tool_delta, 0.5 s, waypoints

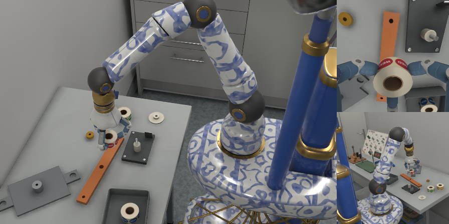R -200 1047 876, -2 100 0, 74 1 -68, 48, tips 0 -32 134, 28 16 134, -28 15 134. Base. Camera 1152, -1 73 69, 100 1 0

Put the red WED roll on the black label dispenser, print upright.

R500500500500500500485t500505498i493497498m508497496 B449486499
